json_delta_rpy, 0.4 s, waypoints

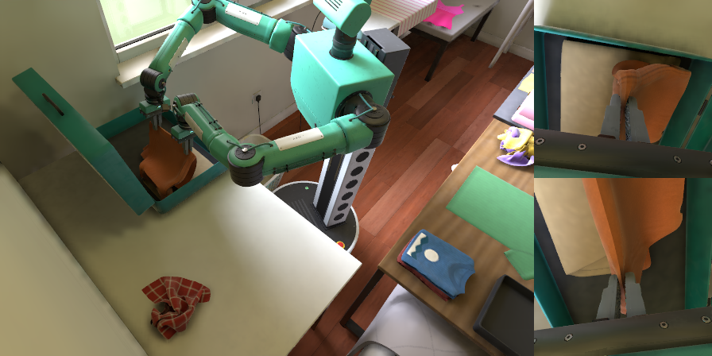R 680 -267 945, 14 7 -99, 89 42 15, 7. L 594 -94 944, 13 5 -99, 90 42 14, 7. Base. Camera 690 846 1896, -27 -58 -77, -93 37 5

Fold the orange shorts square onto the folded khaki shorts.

{"right": {"position": {"x": -25.8, "y": -10.9, "z": -17.7}, "rotation": {"roll": -1.9, "pitch": 4.0, "yaw": 0.0}, "grip": 0.05}, "left": {"position": {"x": -25.3, "y": -11.4, "z": -17.5}, "rotation": {"roll": -1.4, "pitch": 3.9, "yaw": -0.1}, "grip": 0.05}}
